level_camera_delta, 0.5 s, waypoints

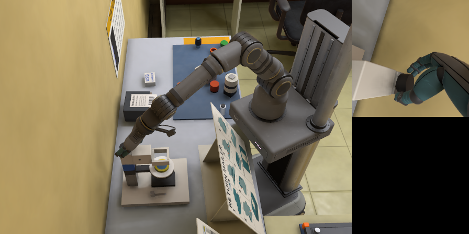R -191 978 692, -42 85 32, -60 1 -80, 47, tips 13 10 105, 17 69 105, 4 69 106. Base. Camera 1225, -2 76 64, 100 3 0

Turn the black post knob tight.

R499497503499422501496t500503500i500496500m500496500 B500500500
